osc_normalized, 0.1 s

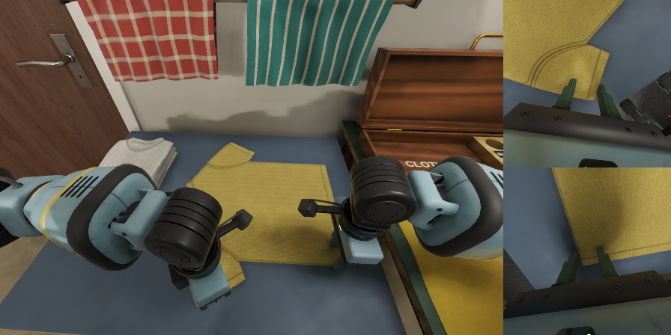R 405 -162 804, -1 -1 -100, 100 0 -1, 36. L 338 88 805, 0 0 -100, -85 -52 0, 40. Base. Head 3 46. Camera 217 4 1241, 70 4 -72, 5 -100 0

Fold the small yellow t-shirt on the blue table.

[0.001, 0.001, -0.008, 0.000, 0.000, 0.000, 0.35, 0.000, 0.000, -0.010, 0.000, 0.000, 0.000, 0.27, 0.000, 0.000, 0.000, 0.000, 0.000]
